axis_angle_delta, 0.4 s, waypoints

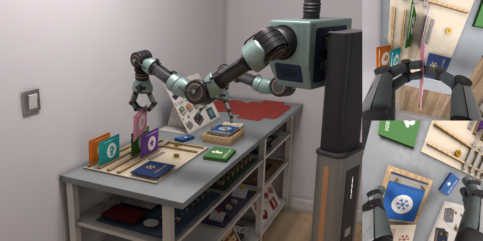R 606 -82 138, 4 31 -95, 73 64 24, 126, tips 0 -85 140, 12 84 141, -12 84 141. L 623 369 242, 7 -7 -99, -88 -47 -3, 0, tips 0 10 129, 12 -7 130, -12 -7 130. Base. Camera -898 1633 741, 69 -68 -26, -70 -71 0

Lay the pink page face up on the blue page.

right position: -0.6 2.1 1.6; rotation: 0.50 -0.34 0.79 25.3; thumb: 0.0 0.0 -0.1; index: 0.0 0.0 -0.1; middle: 0.0 0.0 0.0
left position: 0.6 -11.5 -0.1; rotation: -0.63 0.25 0.73 25.9; thumb: 0.0 -0.5 -0.3; index: 0.0 0.5 -0.2; middle: 0.0 0.5 -0.2
base: 0.0 0.0 0.0
